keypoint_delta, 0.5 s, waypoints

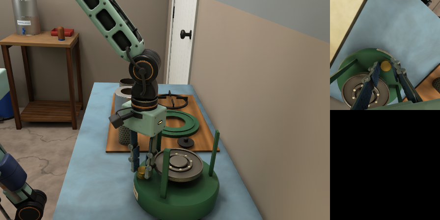R -29 476 619, 0 100 0, -84 0 54, 33. Base. Camera 568, 3 44 90, 100 -7 0

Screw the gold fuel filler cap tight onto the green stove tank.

R497500505455501487543500515 B500500500
